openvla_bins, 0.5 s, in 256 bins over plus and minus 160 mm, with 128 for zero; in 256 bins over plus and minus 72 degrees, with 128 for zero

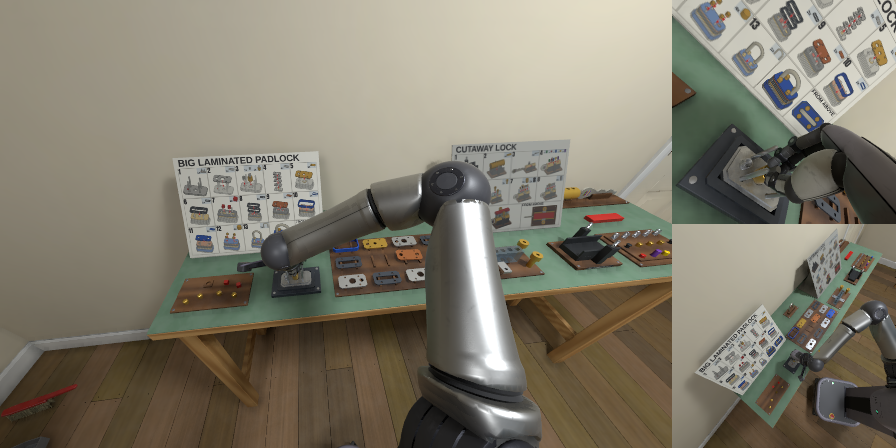R -110 123 610, 0 77 64, 5 -64 77, 2, tips 13 31 104, 20 47 105, 6 45 105, -8 36 48. Base. Head -32 40. Camera 542, 0 -77 -64

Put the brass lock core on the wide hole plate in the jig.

128 129 129 128 128 128 0 128 128 128 128 129 129 128 128 128 128 128 128 128 128 128 128 128
